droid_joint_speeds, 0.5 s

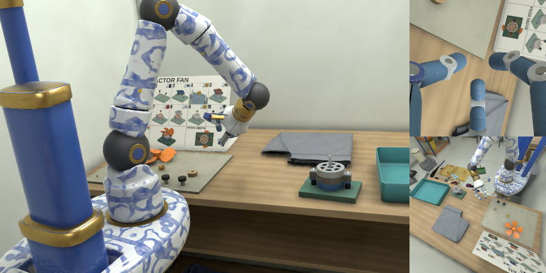R joints 19 18 -22 127 65 69 -96, 440 -54 158, 42 67 -62, 84 -3 53, 29, tips 0 -22 146, 19 11 146, -19 11 147. Torso joints 484. Base. Camera -686 -712 595, 80 52 -32, 51 -85 -10

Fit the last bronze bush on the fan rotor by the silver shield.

[-0.60, -0.38, 0.32, 0.32, -0.05, -0.89, 0.59, 0.79, 0.000, 0.000, 0.000, 0.000, 0.000, 0.000, 0.000, 0.000, 0.000, 0.000, 0.000, 0.000, 0.000]
